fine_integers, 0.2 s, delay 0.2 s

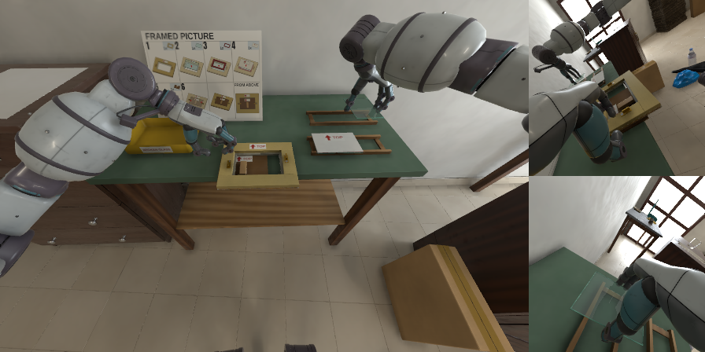R 887 -426 57, 4 -1 -100, -2 -100 1, 96, tips 21 -1 154, 29 116 155, 5 116 154. L 662 120 41, 0 -13 -99, 2 99 -13, 19, tips 24 -31 133, 25 -86 136, 9 -55 93. Base. Camera 257 -4 415, 64 -3 -77, -5 -100 0
88699,-42552,5662,31308,-306,658,9618,2148,-55,15404,2943,11578,15505,543,11628,15443,66239,11953,4074,239,31342,-2040,1878,2361,-3100,13306,2528,-8566,13558,874,-5471,9257,0,0,0

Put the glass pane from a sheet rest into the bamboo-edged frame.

85444,-36876,7129,30783,2949,255,8143,2164,2148,15488,2902,10002,15606,569,10802,15448,66214,11956,4079,240,31338,-2042,2732,2375,-2471,13304,2431,-9172,13532,875,-5473,9270,-8,2,0
